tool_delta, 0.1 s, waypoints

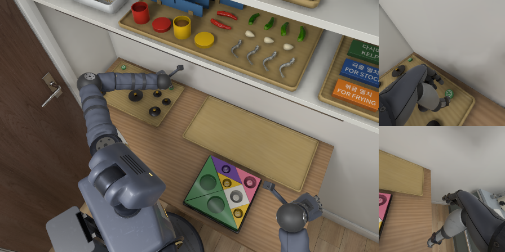R 316 966 249, 0 100 0, 84 0 55, 96, tips 15 -12 123, 21 106 124, 4 106 125, -13 107 122, -28 104 102. L -146 1170 959, 26 94 20, 55 3 -84, 20, tips 15 -22 124, 15 -71 125, 6 -43 74, -10 -40 66, -22 -39 59. Base. Camera 2043, -3 86 51, 100 3 0

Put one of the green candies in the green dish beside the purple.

R500500500t500500500 L497503519t500500500i500500500m500500500r500500500l500500500 B500500500
